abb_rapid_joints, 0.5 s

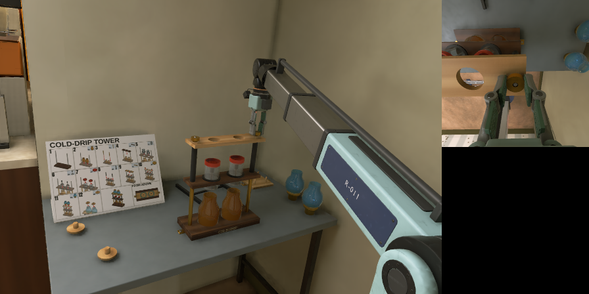R joints 18 103 191 191 0 -103 161, 830 -253 1129, 0 0 -100, 2 -100 0, 27. Torso joints 673. Camera -78 466 1433, 81 -50 -32, -50 -86 9
MoveAbsJ [18.0,103.3,191.0,191.0,0.0,-103.2,161.2], vmax, fine, tool0;
g_MoveTo 26.8;
Set_torso [673.5];

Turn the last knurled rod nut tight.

MoveAbsJ [18.0,103.3,191.1,191.1,0.1,-103.2,110.2], vmax, fine, tool0;
g_MoveTo 41.2;
